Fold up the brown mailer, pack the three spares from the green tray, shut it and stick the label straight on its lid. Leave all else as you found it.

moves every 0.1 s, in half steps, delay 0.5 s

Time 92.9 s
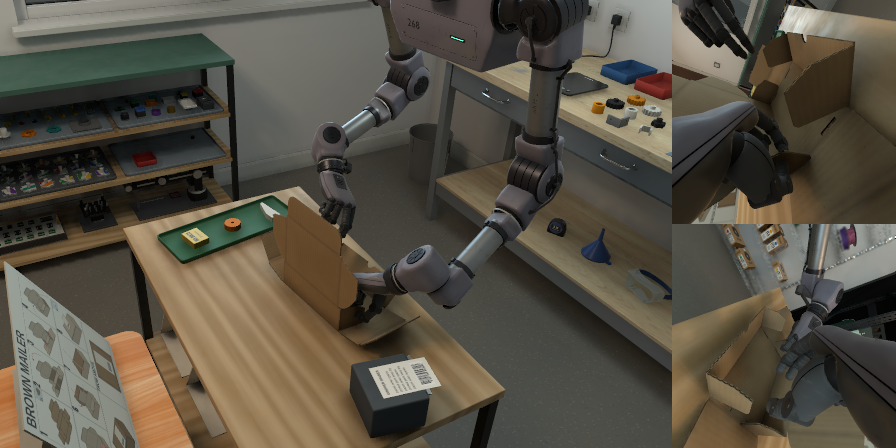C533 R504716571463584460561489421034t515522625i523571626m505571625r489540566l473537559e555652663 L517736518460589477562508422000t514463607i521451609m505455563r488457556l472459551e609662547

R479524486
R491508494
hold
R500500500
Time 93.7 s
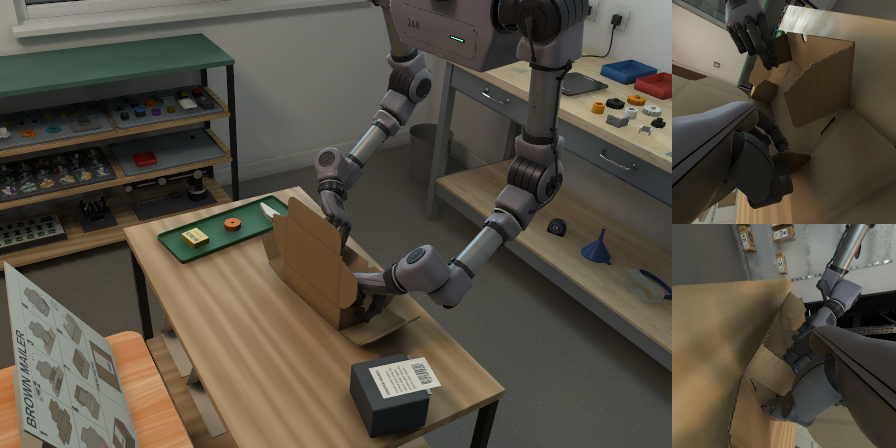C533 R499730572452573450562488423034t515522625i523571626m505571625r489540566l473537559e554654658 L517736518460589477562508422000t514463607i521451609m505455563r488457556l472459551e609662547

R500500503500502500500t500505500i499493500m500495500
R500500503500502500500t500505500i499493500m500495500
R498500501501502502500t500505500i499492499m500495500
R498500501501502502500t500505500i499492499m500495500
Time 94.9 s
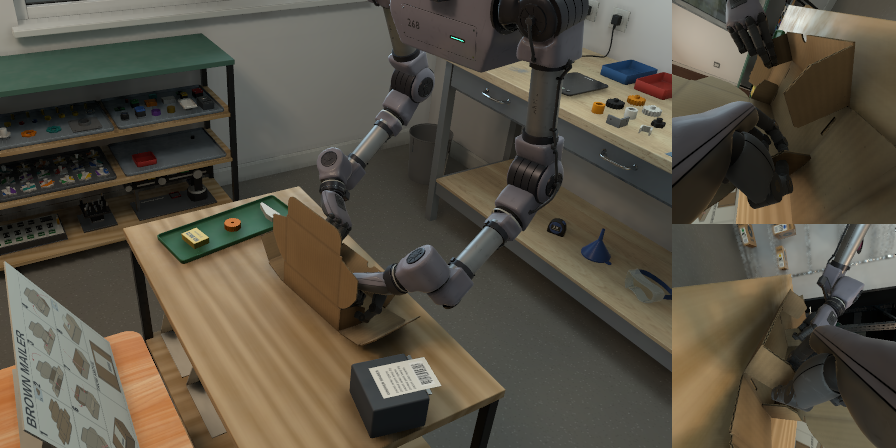C533 R499730572451573453560489421001t515538625i521553626m505554626r489540566l473537559e555654657 L517736518460589477562508422000t514463607i521451609m505455563r488457556l472459551e609662547

R482514489519494468500t505528487i499483492m500488493r500500497
R483516488517492467500m500487493l500500498
R484520489516490465500r500500497l500500498
R488520491511492469500
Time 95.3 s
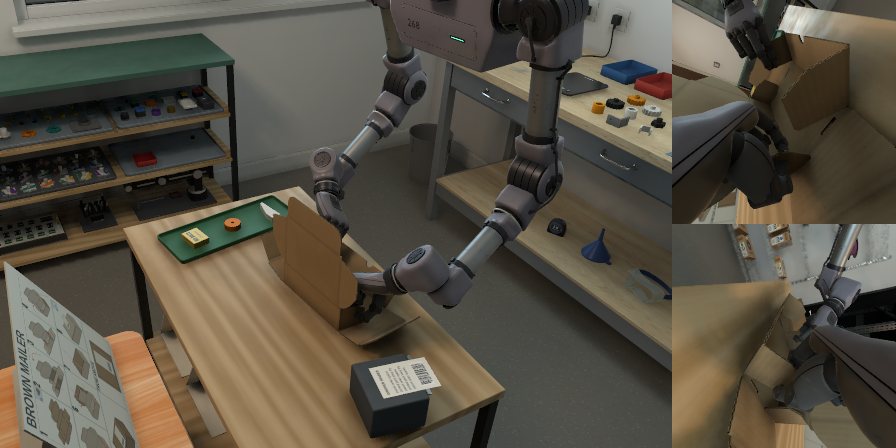C533 R498731571462580454563485424000t514541624i521552626m505554625r489540563l473537558e548656657 L517736518460589477562508422000t514463607i521451609m505455563r488457556l472459551e609662547

R491516494509494476500r500501497l500501498
R495516496507494480500
R495516496507494482500
R496520495509496478500r500501499l500501498
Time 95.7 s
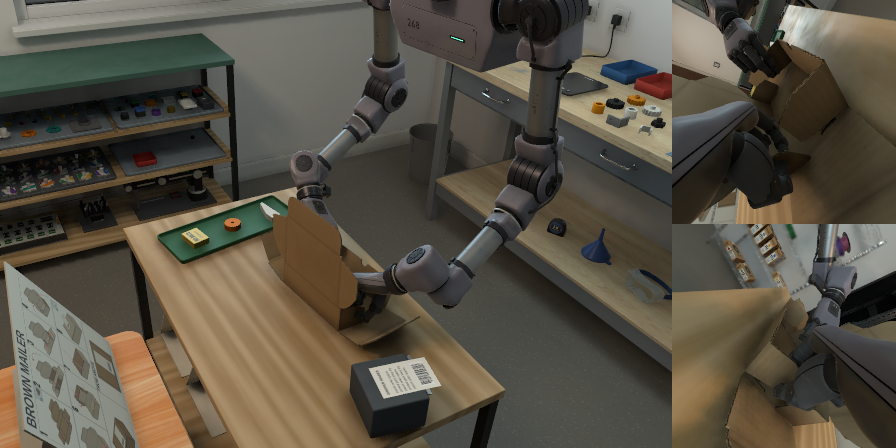C533 R496735568485592463563480425000t514541624i521552626m505554625r489540560l473537555e535660652 L517736518460589477562508422000t514463607i521451609m505455563r488457556l472459551e609662547

R496524495510496477500
R496520498510496480500
R500520497509498486500t504526487i499483492r500501499l500501499
R500520497507500492500
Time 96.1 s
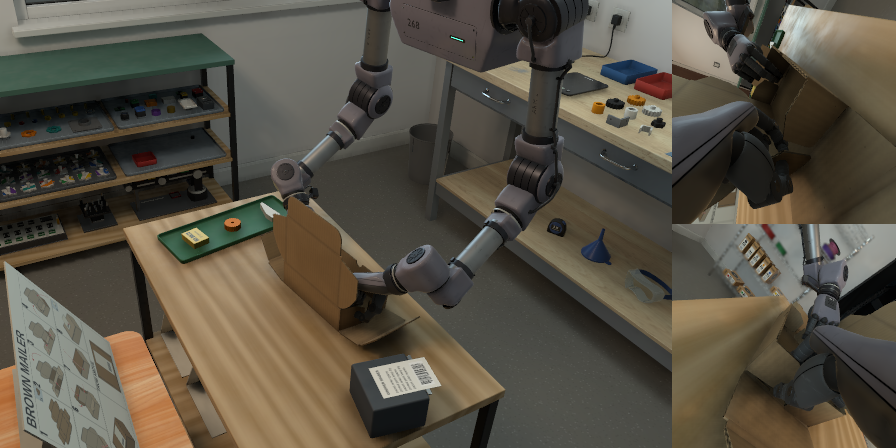C533 R495737567502595468563474427000t514541624i521553626m505554625r488541557l473538553e526662646 L517736518460589477562508422000t514463607i521451609m505455563r488457556l472459551e609662547

hold
hold
Lt504483491i499515488
Lt501494498i499506497
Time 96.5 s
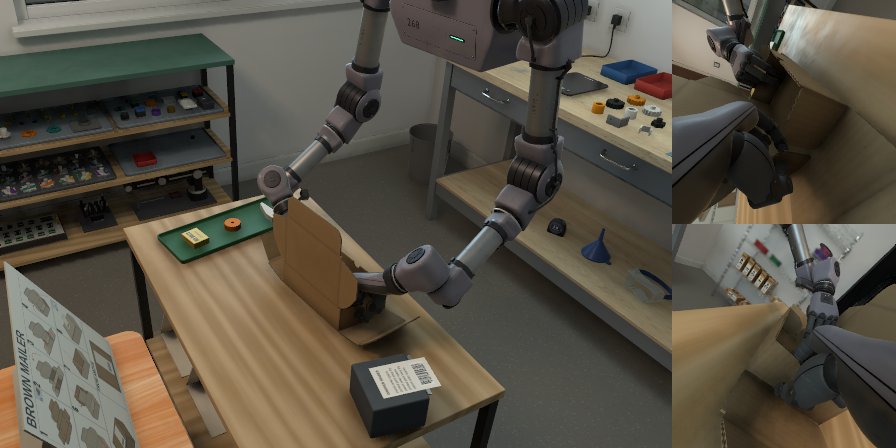C533 R494738567515595474561470426000t514543623i521554626m505555626r488542556l472539551e519662641 L517736518460589477562508422000t514463607i521451609m505455563r488457556l472459551e609662547

Lt500501500i500500501
hold
L499510498500502500500t501501500i500498500
Lt501500500i500498500
Lt500502500i500496500
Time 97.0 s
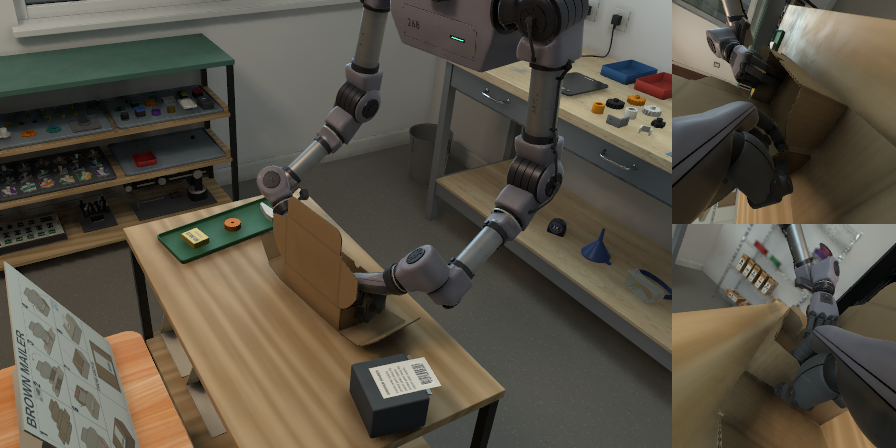C533 R494738567515596474561471426000t514543623i521554626m505555626r488542556l472540550e519662641 L517736518460589477562508422000t514463607i521451609m505455563r488457556l472459551e609662547

Lt501507501i501492500m500502505r500501503l500501502
Lt502512501i501487500m500502510r500503506l501502505
Li501487500m500502514r500503507l501502506
Lt501505500m500501512r500501506l500502505
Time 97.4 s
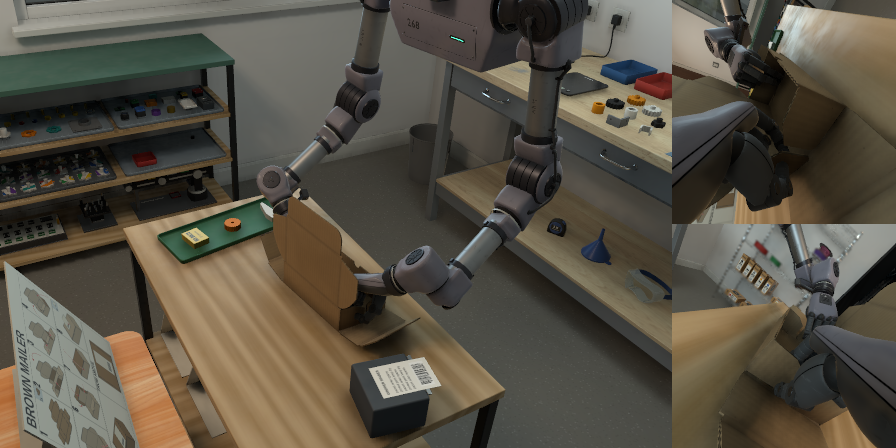C533 R494738567515596474561471426000t514543623i521554626m505555626r488542556l472540550e519662641 L517737519460589477561508421000t513466607i521450609m505454561r488457556l472459551e608662547

Lt501500500m500500512r500500504l500501503
Lt500498500m500499512r500500503l500500502
L496512498t500497500m500499513
L498506501500500497500t500497500m500498514l500500501
